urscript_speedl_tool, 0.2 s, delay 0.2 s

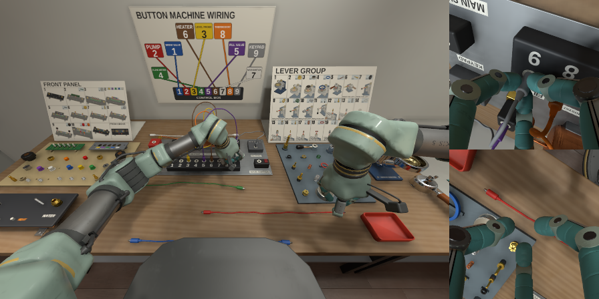R 306 399 219, 29 96 0, -96 29 0, 23, tips 0 -19 146, 17 10 147, -17 10 147. L 43 500 486, 34 88 33, -67 47 -58, 7, tips 0 12 143, 9 -6 144, -11 -6 144. Base. Head 0 42. Camera 549, 0 68 74, 100 0 0

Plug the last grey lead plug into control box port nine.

speedl(in_tool([0.000, 0.000, 0.000, 0.00, 0.00, 0.00]), a=5) # right
rq_move(213) # right
set_thumb([0.000, 0.000, 0.000]) # right
set_index([0.000, 0.000, 0.000]) # right
set_middle([0.000, 0.000, 0.000]) # right
speedl(in_tool([0.001, 0.001, -0.002, 0.00, 0.00, 0.00]), a=5) # left
rq_move(209) # left
set_thumb([0.000, 0.031, 0.008]) # left
set_index([0.036, -0.023, 0.014]) # left
set_middle([-0.037, -0.024, 0.014]) # left
set_base([0.000, 0.000, 0.00])
set_head([0.00, 0.00])
